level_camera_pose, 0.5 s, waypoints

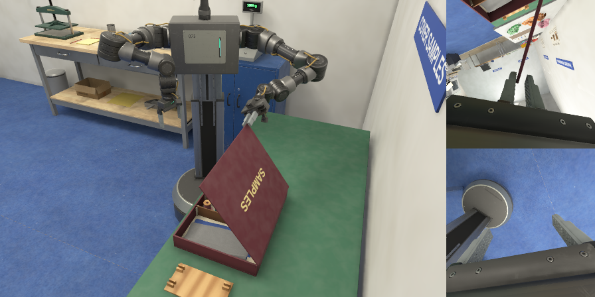R -255 750 1370, -1 100 1, -62 0 -79, 110. L 100 618 1104, -39 21 -90, 70 -56 -44, 17. Base. Camera 1752, 0 56 83, 100 0 0
R436687592499600501438500421110 L525655526461521410570444456017 B500500500

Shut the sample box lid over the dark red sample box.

L511669532465523409554426460017
